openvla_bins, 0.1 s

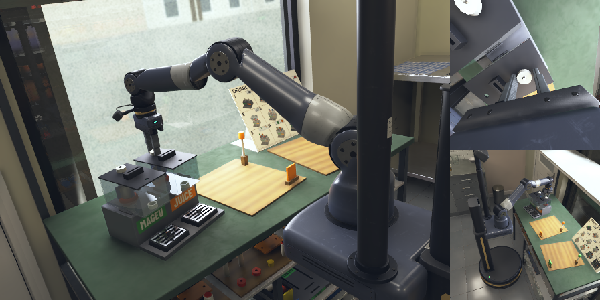R -229 2 1175, 13 92 37, -59 -22 78, 35. Base. Camera 620, -13 -92 -37

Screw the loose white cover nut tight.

128 128 128 128 128 128 91 128 128 128
